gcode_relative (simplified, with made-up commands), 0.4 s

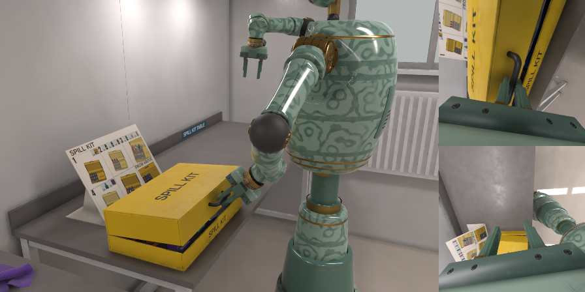R 380 -230 476, 10 0 -100, -98 -19 -10, 49. L 273 294 134, 75 3 -66, -66 -1 -75, 12. Base. Camera -210 1314 667, 42 -86 -30, -90 -43 -1

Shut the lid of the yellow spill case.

T2 G91 G1 X0.0 Y-0.9 Z-2.1 A0.0 B0.0 C0.0 S8.8
